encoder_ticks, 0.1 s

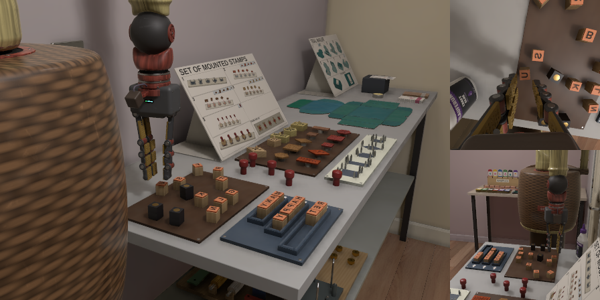R joints -13 47 15 116 -8 1 5, 462 100 62, 0 0 -100, 28 -96 0, 26. Torso joints 422. Camera -181 -488 395, 79 52 -32, 55 -84 1
1899,2586,2221,3364,1957,2065,2101,26,422

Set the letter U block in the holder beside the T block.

1899,2596,2221,3357,1956,2062,2096,26,422
